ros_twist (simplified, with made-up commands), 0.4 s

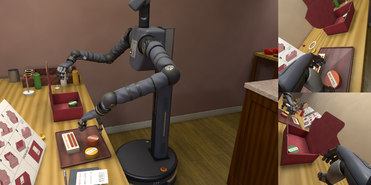R 582 -174 934, 23 30 -93, 56 74 38, 36, tips 15 21 124, 21 72 126, 4 73 126, -13 73 121, -27 75 109. L 465 470 858, 4 -3 -100, -78 62 -5, 76, tips 15 -2 125, 21 -92 126, 4 -93 125, -12 -92 122, -28 -94 107. Base. Camera 554 1522 1480, -28 -88 -37, -96 29 2

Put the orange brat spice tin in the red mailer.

right_twist: {linear: {x: 0.000, y: 0.000, z: 0.000}, angular: {x: 0.00, y: 0.00, z: 0.00}}
right_gripper: {position: 0.036}
right_thumb: {thumb_x: 0.000, thumb_y: 0.000, thumb_z: 0.000}
right_index: {index_x: 0.000, index_y: 0.000, index_z: 0.000}
right_middle: {middle_x: 0.000, middle_y: 0.000, middle_z: 0.000}
right_ring: {ring_x: 0.000, ring_y: 0.000, ring_z: 0.000}
right_little: {little_x: 0.000, little_y: 0.000, little_z: 0.000}
left_twist: {linear: {x: -0.001, y: 0.013, z: -0.023}, angular: {x: -0.01, y: -0.01, z: 0.02}}
left_gripper: {position: 0.076}
left_thumb: {thumb_x: 0.000, thumb_y: 0.000, thumb_z: 0.000}
left_index: {index_x: 0.000, index_y: 0.000, index_z: 0.000}
left_middle: {middle_x: 0.000, middle_y: 0.000, middle_z: 0.000}
left_ring: {ring_x: 0.000, ring_y: 0.000, ring_z: 0.000}
left_little: {little_x: 0.000, little_y: 0.000, little_z: 0.000}
cmd_vel: {linear: {x: 0.000, y: 0.000}, angular: {z: 0.000}}
